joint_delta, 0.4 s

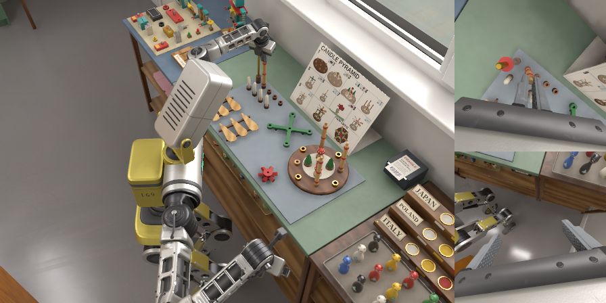R joints 101 95 -70 124 116 -97 -24, 304 -334 290, 17 30 -94, 87 -50 0, 110. L joints 78 86 -68 62 77 -85 31, 367 703 189, 14 22 -97, 84 -55 0, 8. Torso joints 360. Base. Camera 225 -881 1508, -2 62 -78, 100 -1 -4

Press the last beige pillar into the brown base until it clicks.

L511497510497491483496492 B500500500
